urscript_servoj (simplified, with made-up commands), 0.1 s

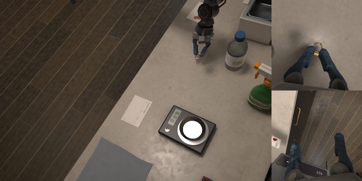R joints 153 4 70 93 58 -60 153, 308 12 330, 2 12 -99, 61 -79 -8, 72. L joints 151 39 -73 137 -44 8 -77, 189 438 60, 44 1 -90, 3 -100 0, 10. Torso joints 546. Base. Camera 793 718 926, -32 -42 -85, -53 82 -21
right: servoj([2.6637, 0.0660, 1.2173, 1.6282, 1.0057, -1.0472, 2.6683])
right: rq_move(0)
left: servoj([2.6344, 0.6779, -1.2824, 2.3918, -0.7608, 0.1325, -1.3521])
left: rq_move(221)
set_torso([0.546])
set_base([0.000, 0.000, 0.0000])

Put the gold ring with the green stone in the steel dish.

right: servoj([2.6637, 0.0652, 1.2161, 1.6266, 1.0056, -1.0475, 2.6670])
left: servoj([2.6232, 0.6197, -1.2122, 2.3653, -0.7145, 0.1323, -1.2138])
left: rq_move(255)
